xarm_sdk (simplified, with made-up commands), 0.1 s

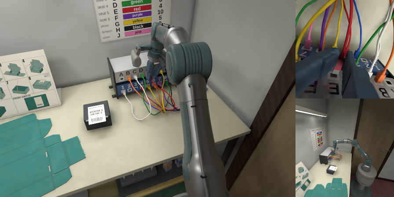R 711 -5 138, 8 20 -98, -16 97 19, 12. Base. Camera -94 175 724, 73 -15 -67, -22 -97 -2
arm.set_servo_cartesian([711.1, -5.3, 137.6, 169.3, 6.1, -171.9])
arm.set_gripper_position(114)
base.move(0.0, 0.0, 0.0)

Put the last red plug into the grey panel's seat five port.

arm.set_servo_cartesian([716.5, -5.5, 138.1, 167.7, 5.5, -171.6])
arm.set_gripper_position(64)
base.move(-0.1, 0.0, 0.0)
